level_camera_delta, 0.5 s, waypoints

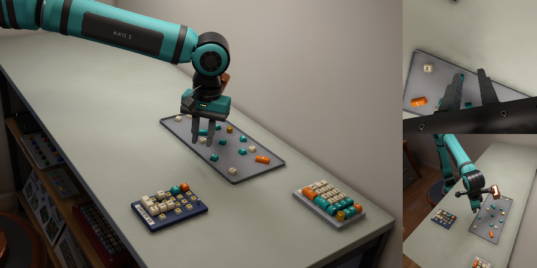R 51 585 966, 0 100 -1, -96 0 28, 26. Camera 658, 4 51 86, 100 -8 0

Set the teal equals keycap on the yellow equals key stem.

R540510640501418501500
